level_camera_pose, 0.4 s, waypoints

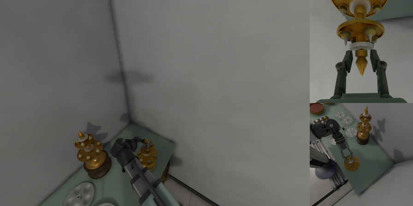R -66 622 439, 49 65 58, -77 0 64, 40. Base. Camera 909, 0 56 83, 100 0 0
R484656360549565558423500564040 B500500500

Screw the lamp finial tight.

R484655361520592533414500551041
